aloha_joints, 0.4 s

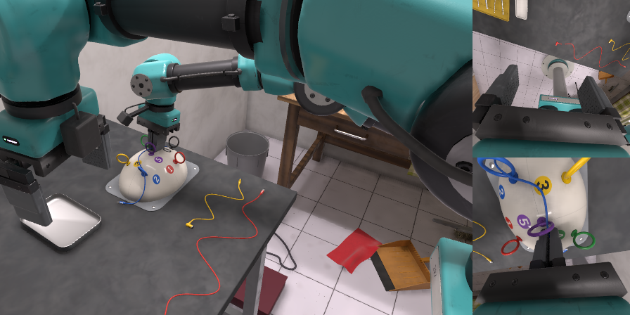R joints -4 70 36 -10 72 -73, 856 -206 87, 5 18 -98, 98 -18 1, 2. L joints -13 34 70 -20 81 17, 691 239 367, 0 0 -100, 0 -100 0, 94. Camera 403 491 663, 26 -76 -60, -93 -36 5
[-0.233, 0.601, 1.215, -0.344, 1.418, 0.303, 1.00, -0.076, 1.221, 0.632, -0.178, 1.259, -1.272, 0.02]

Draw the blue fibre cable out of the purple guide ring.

[-0.233, 0.601, 1.215, -0.344, 1.418, 0.303, 1.00, -0.073, 1.216, 0.634, -0.177, 1.262, -1.275, 0.00]
